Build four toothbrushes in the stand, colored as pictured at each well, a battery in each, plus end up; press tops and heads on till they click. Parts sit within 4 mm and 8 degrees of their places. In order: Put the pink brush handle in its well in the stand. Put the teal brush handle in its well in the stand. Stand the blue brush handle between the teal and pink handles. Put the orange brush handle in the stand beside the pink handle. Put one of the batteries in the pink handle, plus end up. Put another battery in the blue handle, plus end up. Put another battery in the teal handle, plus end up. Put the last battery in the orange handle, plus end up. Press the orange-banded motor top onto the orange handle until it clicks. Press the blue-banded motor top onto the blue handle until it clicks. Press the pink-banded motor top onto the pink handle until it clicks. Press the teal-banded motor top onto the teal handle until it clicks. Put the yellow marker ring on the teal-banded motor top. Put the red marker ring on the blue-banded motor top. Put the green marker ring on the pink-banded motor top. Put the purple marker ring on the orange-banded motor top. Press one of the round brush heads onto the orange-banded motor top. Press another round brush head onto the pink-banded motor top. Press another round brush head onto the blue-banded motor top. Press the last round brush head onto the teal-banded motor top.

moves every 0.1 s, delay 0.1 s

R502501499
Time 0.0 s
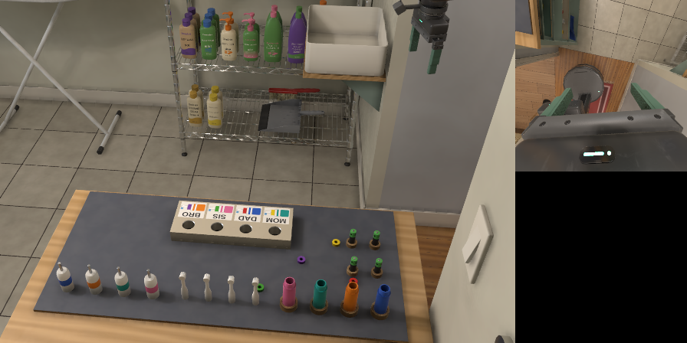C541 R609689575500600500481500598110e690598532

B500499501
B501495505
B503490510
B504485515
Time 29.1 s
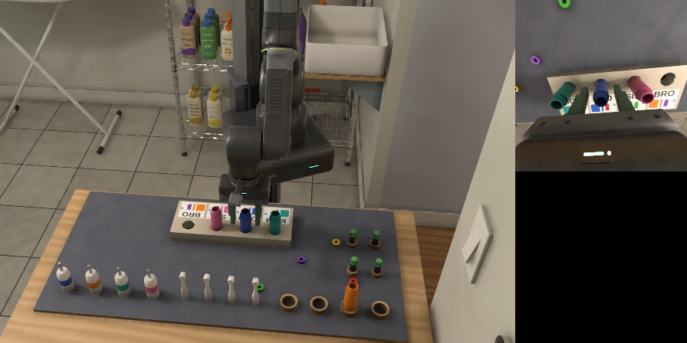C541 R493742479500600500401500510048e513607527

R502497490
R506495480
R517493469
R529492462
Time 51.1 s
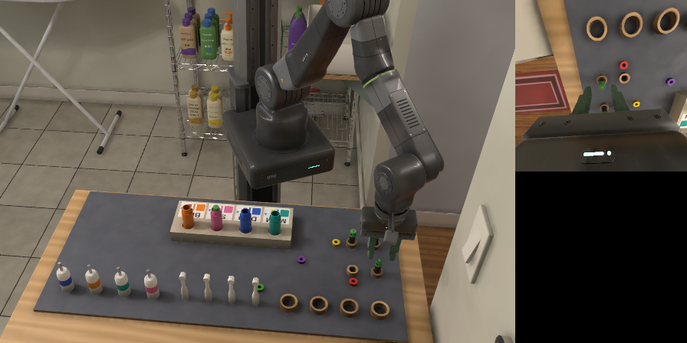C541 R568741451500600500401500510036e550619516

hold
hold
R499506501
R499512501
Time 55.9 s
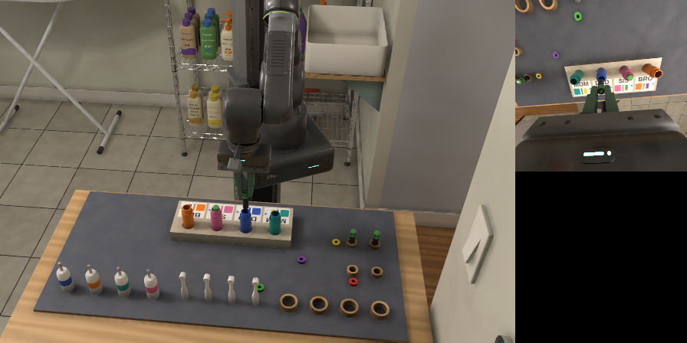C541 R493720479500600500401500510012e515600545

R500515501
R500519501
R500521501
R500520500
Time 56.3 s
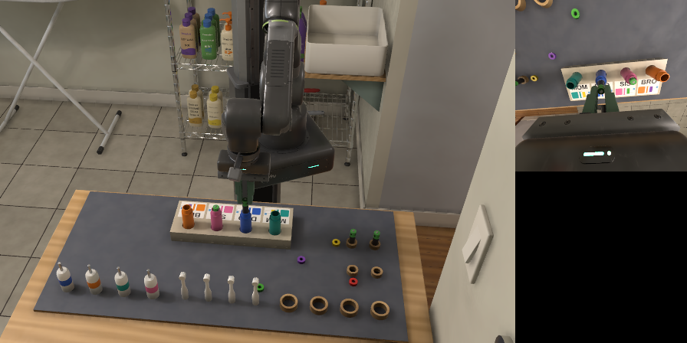C541 R493727479500600500401500510012e514602540

R500515501
R501510501
R501504501
hold
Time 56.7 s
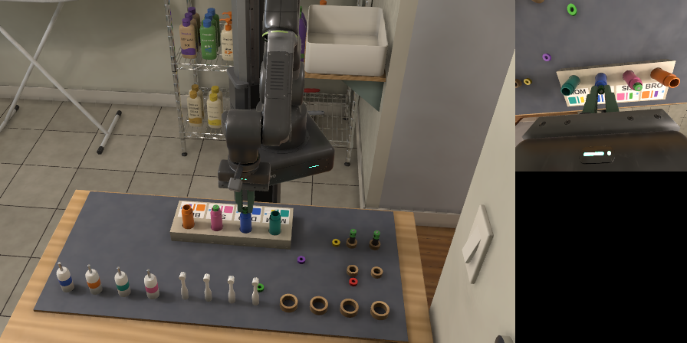C541 R493732479500600500401500510012e514603536

hold
R500500501500500500524
R500501501
hold
hold
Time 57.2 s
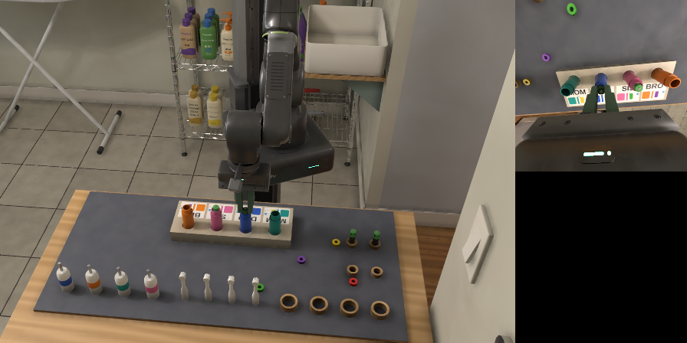C541 R493732479500600500401500510022e514603535

hold
R501498501
R503490500
R507482500
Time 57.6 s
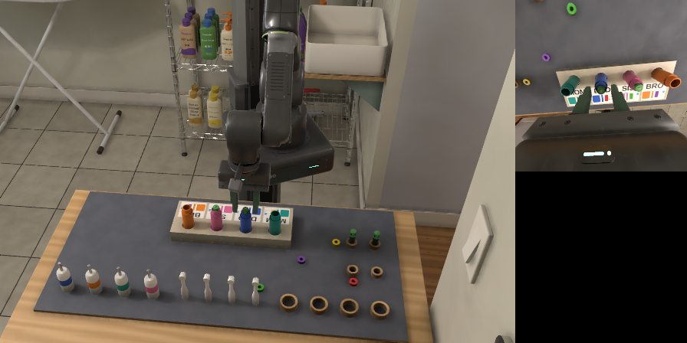C541 R493731479500600500401500510036e514603537

R520482499
R533489498
R544499496
R550506496
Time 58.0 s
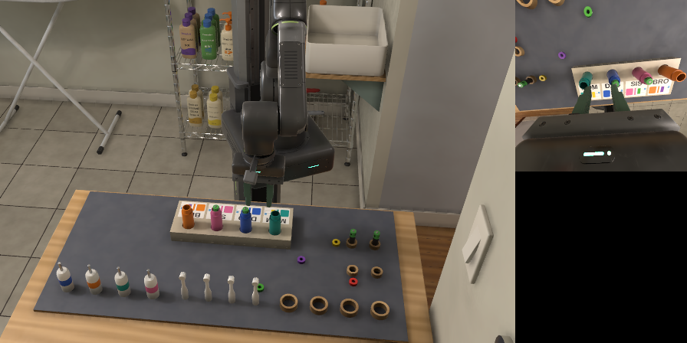C541 R506726478500600500401500510036e519601541

R553510496
R553510496
R552510496
R552510496
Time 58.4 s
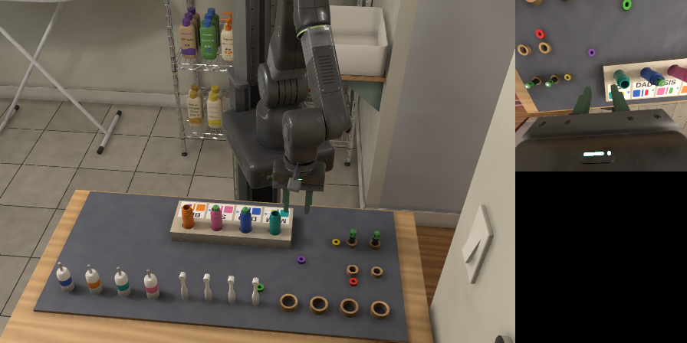C541 R525730476499600500401499510036e525602538

R553510495
R553510495
R552510496
R551510496
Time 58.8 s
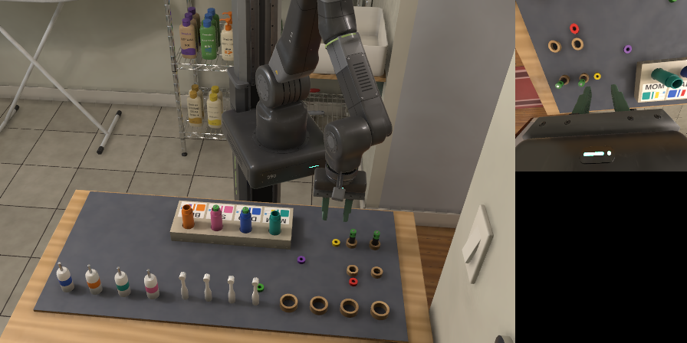C541 R548735474499600500401499510036e536605534

R548510496
R543509496
R531509497
R519508499
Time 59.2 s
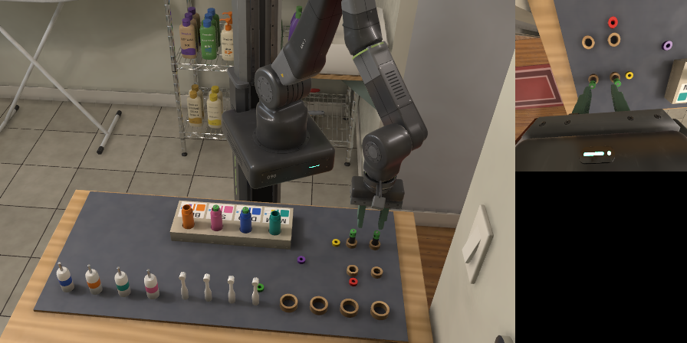C541 R567739472499600500401499510036e547610530

R508504500
hold
hold
hold
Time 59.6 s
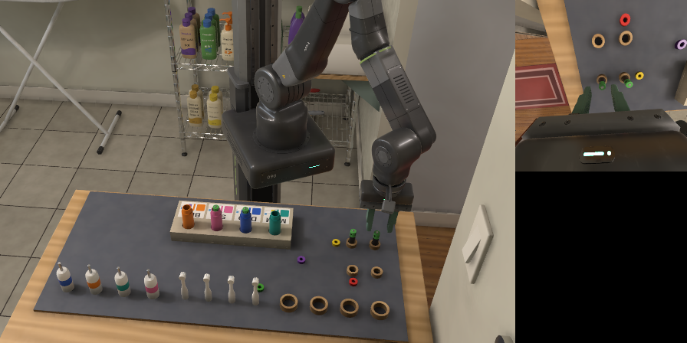C541 R571741472500600500401500510036e550612529

hold
hold
hold
R498499501
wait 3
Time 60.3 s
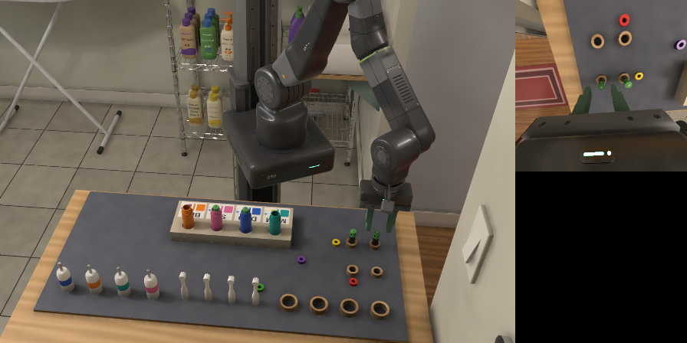C541 R570740472500600500401500510036e550612529

R499506502
R499512502
R500512501
R500507501
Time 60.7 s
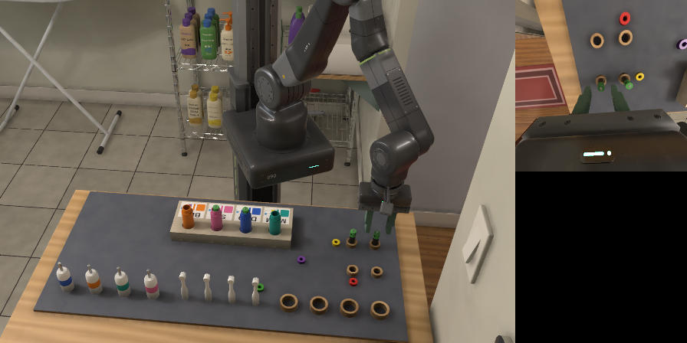C541 R570743472500600500401500510036e551613527

R499503501
hold
hold
hold
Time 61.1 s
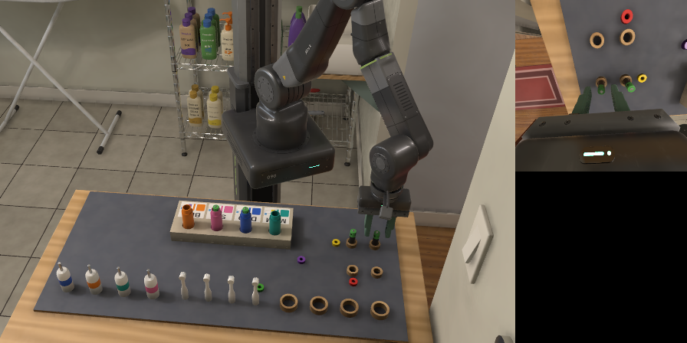C541 R570745472500600500401500510036e552614526

R499499501500500500464
hold
hold
hold
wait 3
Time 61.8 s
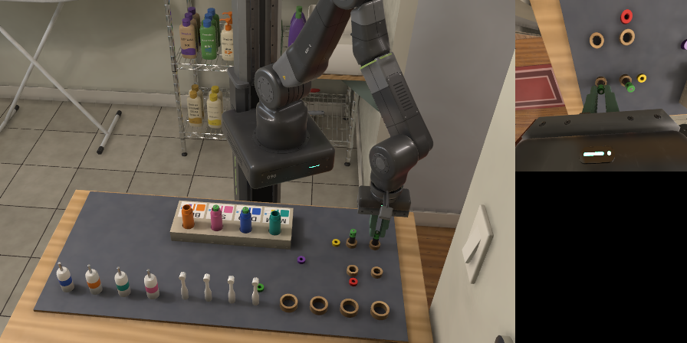C541 R570745472500600500401500510012e552614526

hold
R500494501
R500483501
R497474501
R493471501
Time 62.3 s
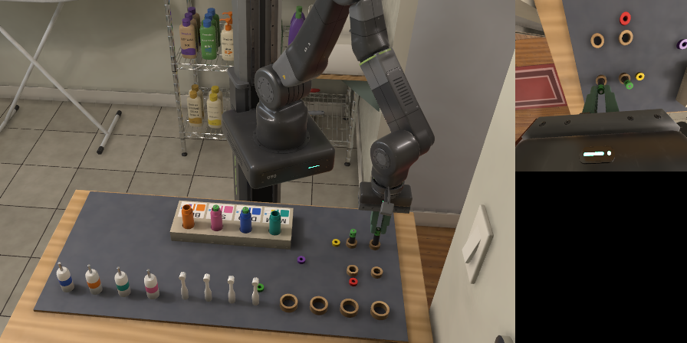C541 R570741472500600500401500510012e550612528

R482473502
R466478504
R453482505
R448484506
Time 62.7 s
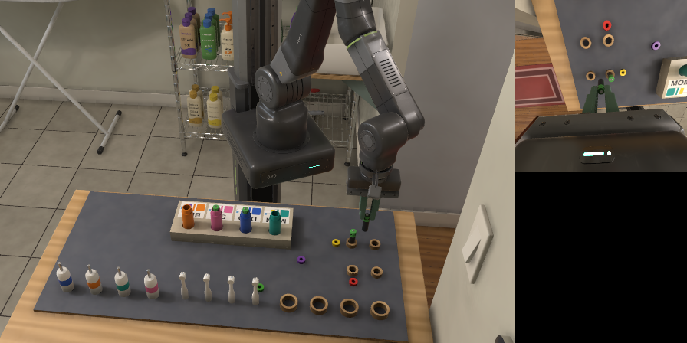C541 R557730473500600500401500510012e539605536

R446485506
R446486506
R446486506
R447486506
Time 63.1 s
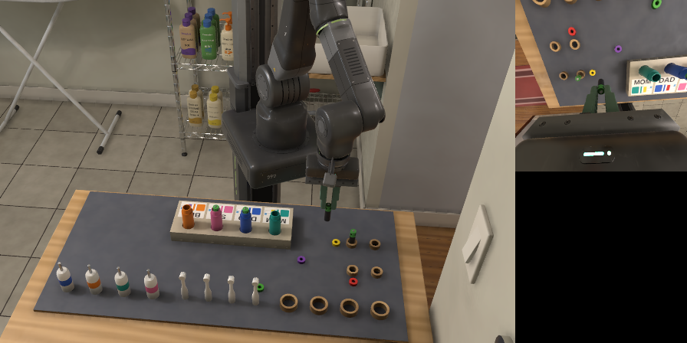C541 R538724475501600500401501510012e531602541

R448488505
R451489505
R460492504
R472496503
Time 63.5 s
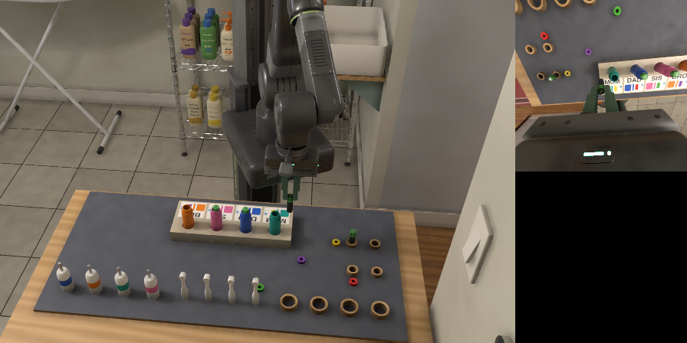C541 R516719477501600500401501510012e522600546

R484499502
R493500501
hold
hold
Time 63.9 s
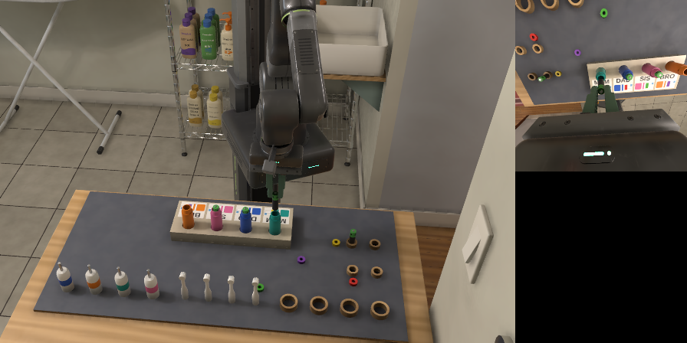C541 R510719478500600500401500510012e520600547

hold
hold
R501500501
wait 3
R501504500
R501509499
R500515500
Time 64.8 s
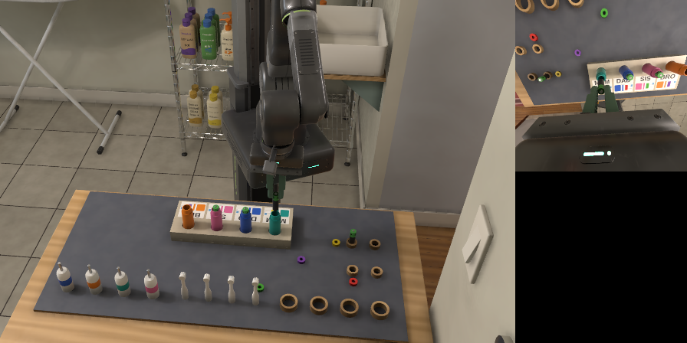C541 R511720478500600500401500510012e520600546

R500518500
R500520501
R500520501
R500516501
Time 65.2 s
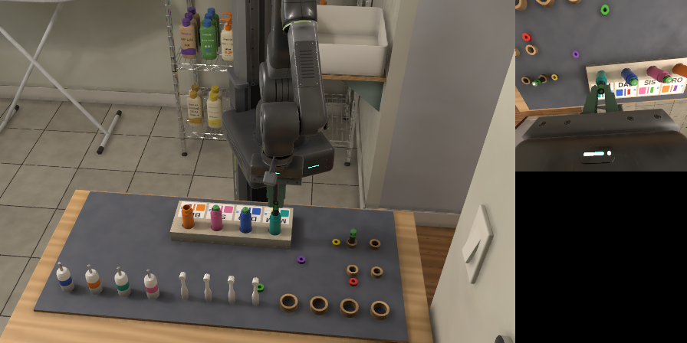C541 R511727478500600500401500510012e521602540

R500509500
R500504501
hold
hold
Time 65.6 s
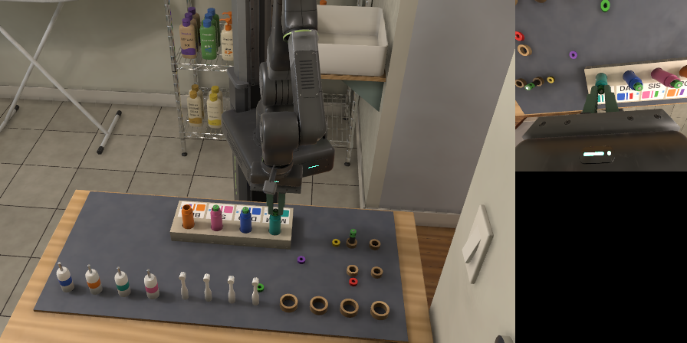C541 R511732478500600500401500510012e521603536

hold
R500500500500500500524
R500501500
hold
hold
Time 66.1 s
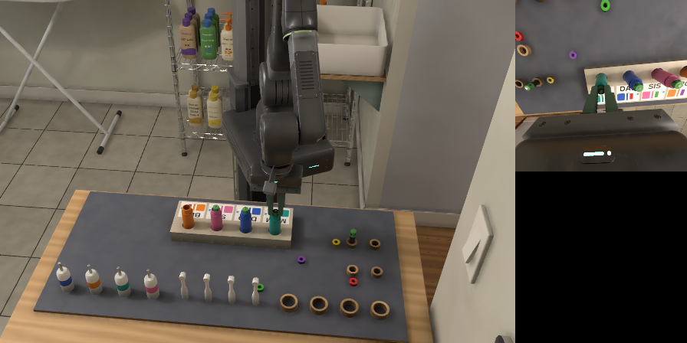C541 R511733477500600500401500510031e521603536

hold
R501498501
R504490501
R510482500
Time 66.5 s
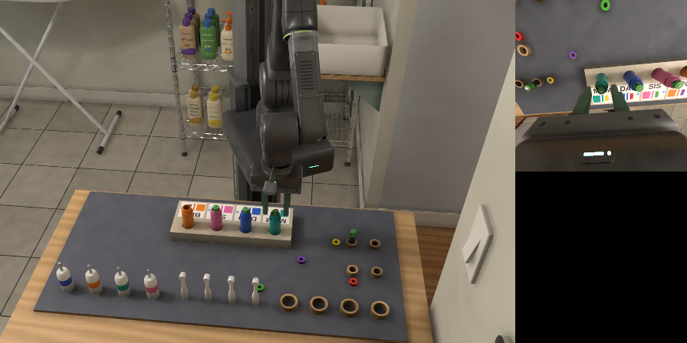C541 R511731477500600500401500510036e521603537

R525484499
R540492497
R551502496
R554509496
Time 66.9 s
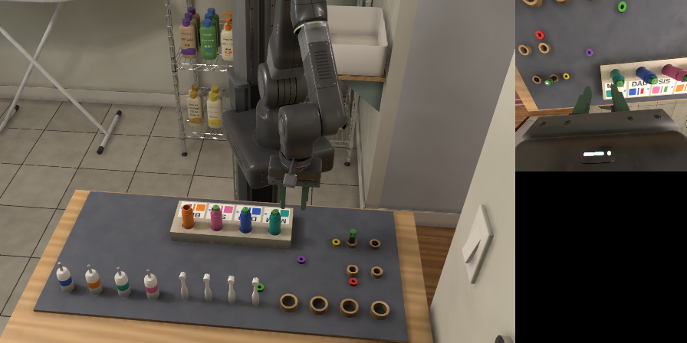C541 R523727476500600500401500510036e524602541

R556512496
R555513496
R550517496
R543520496
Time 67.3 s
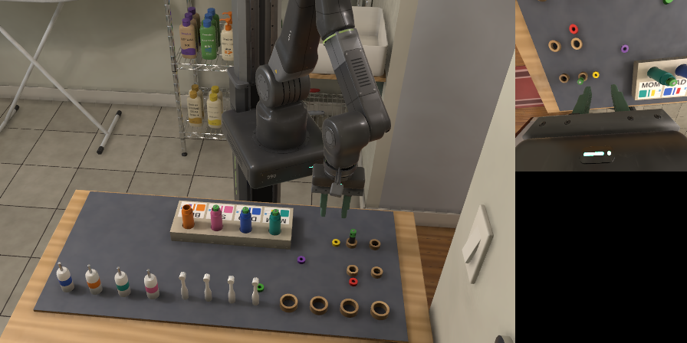C541 R549733474499600500401499510036e537606534

R528521498
R514518500
R504510501
R500503501
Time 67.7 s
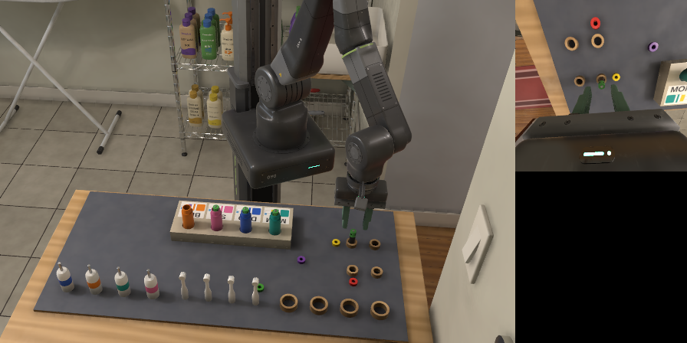C541 R557740474499600501401499510036e543609530

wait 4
R499499501
hold
R499499501
R499499501
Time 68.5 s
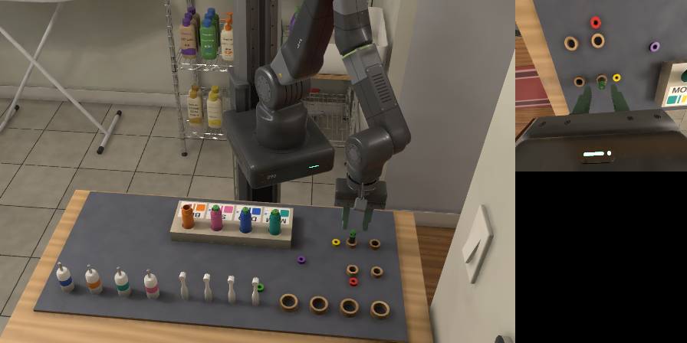C541 R557740474500600500401500510036e543609529

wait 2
R499506501
R499512501
R500512501
R500507501
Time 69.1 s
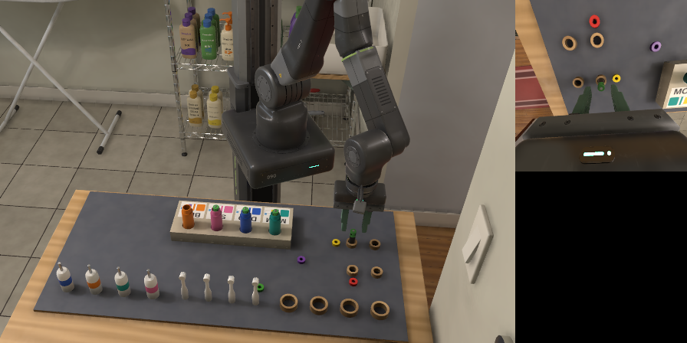C541 R556743474500600501401500510036e544610527

hold
R499500501
hold
hold
R500499501499500500464
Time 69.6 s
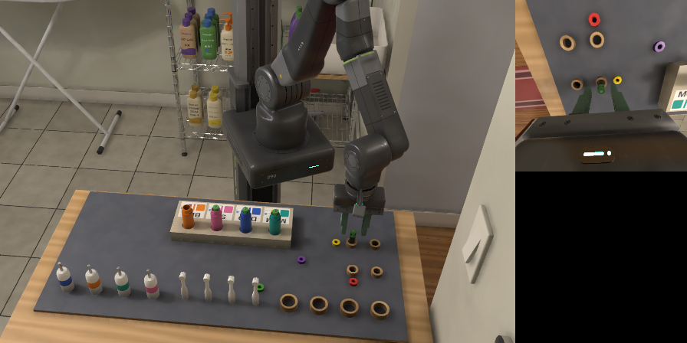C541 R557745474500600500401500510036e545611526

hold
hold
hold
hold
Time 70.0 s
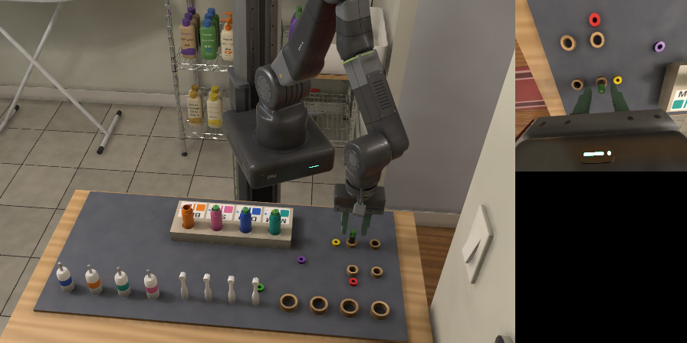C541 R557745474500600500401500510026e545611526

hold
R499494501
R499483501
R496469501
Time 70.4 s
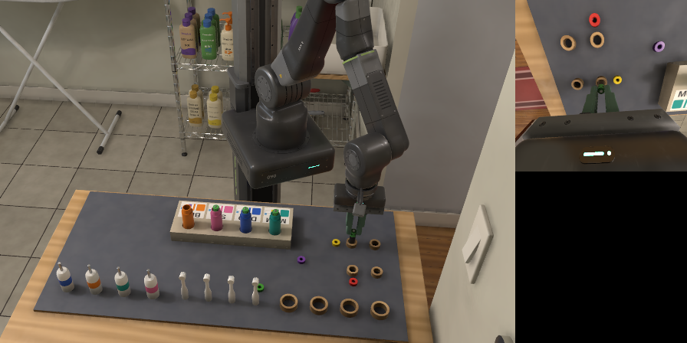C541 R557744474500600500401500510012e545611527

R491455501
R480452502
R466459504
R454471505
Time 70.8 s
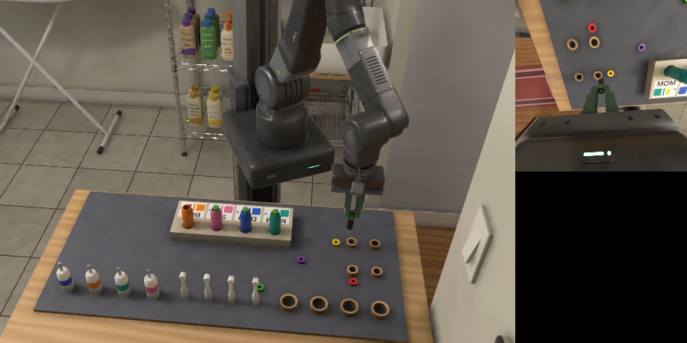C541 R553728474500600499401500510012e536604538

R448481506
R445490507
R443495507
R443497506
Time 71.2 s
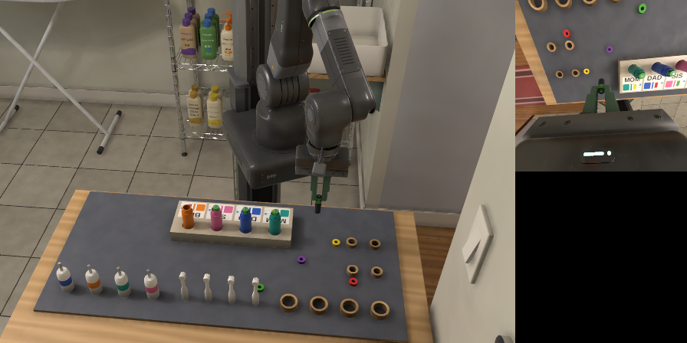C541 R532719476501600500401501510012e526600547

R443497506
R443498506
R443498506
R443497506
